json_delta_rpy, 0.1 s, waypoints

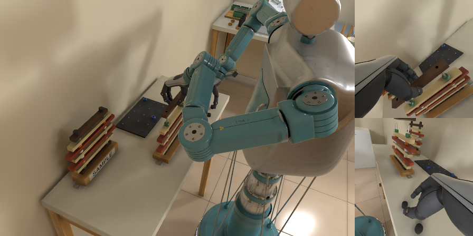R 260 -269 43, -19 47 -86, 92 38 0, 17, tips 15 24 125, 16 70 126, 6 43 74. L 412 -42 223, 0 0 -100, -95 30 0, 17, tips 14 -31 124, 21 -63 125, 4 -64 125. Camera 353 841 892, 4 -76 -65, -99 -10 6

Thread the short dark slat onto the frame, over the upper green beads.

{"right": {"position": {"x": 0.0, "y": 0.1, "z": 0.1}, "grip": 0.17, "thumb": {"thumb_x": 0.1, "thumb_y": -0.1, "thumb_z": 0.0}, "index": {"index_x": -0.1, "index_y": -0.1, "index_z": 0.0}, "middle": {"middle_x": 0.9, "middle_y": 0.1, "middle_z": -0.6}}, "left": {"position": {"x": -1.7, "y": -1.3, "z": -1.9}, "rotation": {"roll": -0.3, "pitch": 0.0, "yaw": -0.4}, "grip": 0.03, "thumb": {"thumb_x": 1.6, "thumb_y": -18.0, "thumb_z": -6.0}, "index": {"index_x": -0.5, "index_y": 13.5, "index_z": -4.8}, "middle": {"middle_x": 0.2, "middle_y": 6.1, "middle_z": -2.1}}}
